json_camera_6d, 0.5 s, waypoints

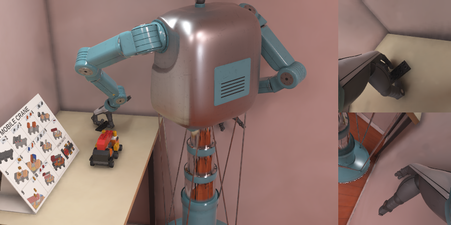R 306 72 2061, 42 83 37, -77 11 63, 96, tips 15 -12 123, 21 106 124, 4 106 125. L -315 72 2055, 0 89 45, 92 18 -35, 26, tips 16 -18 106, 16 -75 107, 6 -44 74. Base. Camera 982, -1 -89 -45
{"right": {"position": [0.306, 0.072, 2.061], "rotation": [-0.479, 0.544, -0.689, -0.772, 0.113, 0.625], "gripper": 0.096, "thumb": [0.015, -0.012, 0.123], "index": [0.021, 0.106, 0.124], "middle": [0.004, 0.106, 0.125]}, "left": {"position": [-0.315, 0.072, 2.055], "rotation": [0.393, -0.416, 0.820, 0.919, 0.176, -0.351], "gripper": 0.026, "thumb": [0.016, -0.018, 0.106], "index": [0.016, -0.075, 0.107], "middle": [0.006, -0.044, 0.074]}, "base": [0.000, 0.000, 0.000]}

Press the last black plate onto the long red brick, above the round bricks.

{"right": {"position": [0.306, 0.071, 2.061], "rotation": [-0.479, 0.544, -0.690, -0.772, 0.113, 0.625], "gripper": 0.096, "thumb": [0.015, -0.012, 0.123], "index": [0.021, 0.106, 0.124], "middle": [0.004, 0.106, 0.125]}, "left": {"position": [-0.315, 0.073, 2.056], "rotation": [0.393, -0.416, 0.820, 0.919, 0.175, -0.352], "gripper": 0.017, "thumb": [0.017, -0.023, 0.106], "index": [0.017, -0.067, 0.107], "middle": [0.006, -0.044, 0.075]}, "base": [0.000, 0.000, 0.000]}
